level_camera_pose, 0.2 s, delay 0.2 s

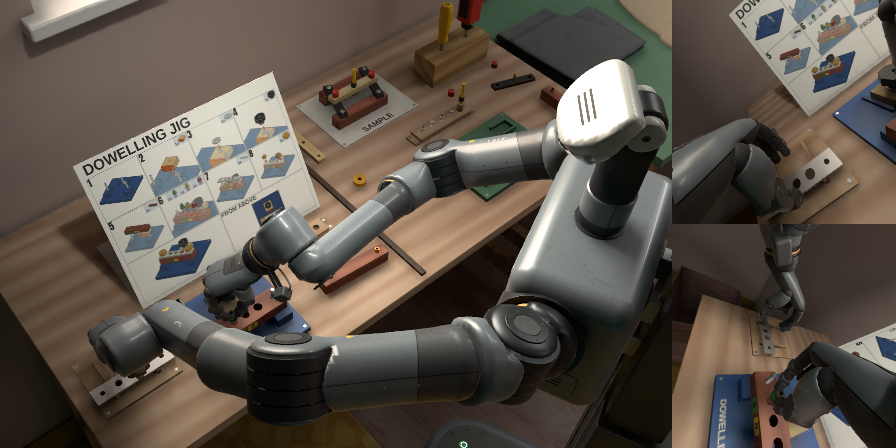R -174 1139 767, 0 100 1, -100 0 -1, 0, tips 16 35 123, 24 57 125, 6 44 64, -14 42 56. L -343 1164 685, 0 100 0, 63 0 -78, 47, tips 17 -15 124, 26 -78 125, 6 -78 125, -13 -40 66. Base. Camera 1226, 1 76 65, 100 -1 0
R457785442500600501400500499000t500500500i500500500m500500500r500500500 L414791421500600500563500422047t500500500i500500500m500500500r500500500 B500500500

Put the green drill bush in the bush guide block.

R457787442500600501400500499000t502509497i499492497r500499500
